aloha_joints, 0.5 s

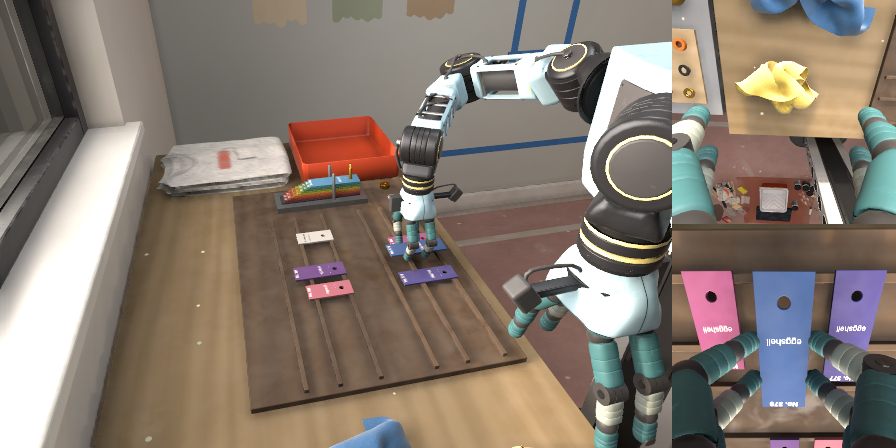R joints 48 72 -67 129 69 -84 -33, 357 -256 852, 0 0 -100, 3 100 0, 35, tips 19 -26 131, 19 26 131, -19 25 131, -19 -26 131. L joints 98 64 -78 113 -79 106 -38, 418 259 1071, 0 0 -100, 0 -100 0, 112, tips 19 66 131, 19 -66 131, -19 -66 131, -19 66 131. Torso joints 690. Base. Camera 704 509 1434, -20 -82 -54, -97 25 -1
[1.716, 1.115, -1.370, 1.981, -1.374, 1.847, -0.671, 1.00, 0.019, 0.066, 0.131, 0.019, -0.066, 0.131, -0.019, -0.066, 0.131, -0.019, 0.066, 0.131, 0.835, 1.254, -1.162, 2.246, 1.211, -1.472, -0.578, 0.31, 0.019, -0.026, 0.131, 0.019, 0.026, 0.131, -0.019, 0.025, 0.131, -0.019, -0.026, 0.131, 0.690, 0.000, 0.000, 0.000]

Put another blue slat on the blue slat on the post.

[1.716, 1.115, -1.370, 1.980, -1.374, 1.847, -0.671, 1.00, 0.019, 0.066, 0.131, 0.019, -0.066, 0.131, -0.019, -0.066, 0.131, -0.019, 0.066, 0.131, 0.949, 1.443, -1.003, 2.157, 1.477, -1.569, -0.850, 0.18, 0.019, -0.018, 0.129, 0.019, 0.013, 0.127, -0.019, 0.012, 0.127, -0.019, -0.013, 0.127, 0.690, 0.000, 0.000, 0.000]
